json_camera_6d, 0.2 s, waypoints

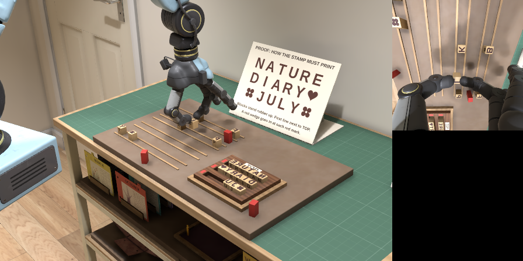R -8 -29 1421, 9 88 47, 76 -37 54, 11, tips 0 -19 158, 30 114 166, 0 14 160, -30 117 164. Camera 695, -5 -89 -46
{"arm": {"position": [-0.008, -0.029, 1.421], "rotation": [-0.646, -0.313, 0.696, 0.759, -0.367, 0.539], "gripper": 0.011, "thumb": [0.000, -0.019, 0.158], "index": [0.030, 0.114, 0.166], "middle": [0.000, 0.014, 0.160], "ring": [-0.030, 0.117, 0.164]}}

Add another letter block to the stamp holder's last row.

{"arm": {"position": [0.014, 0.005, 1.333], "rotation": [-0.646, -0.314, 0.696, 0.759, -0.362, 0.542], "gripper": 0.000, "thumb": [0.000, -0.018, 0.157], "index": [0.030, 0.113, 0.165], "middle": [0.000, 0.012, 0.159], "ring": [-0.030, 0.113, 0.166]}}
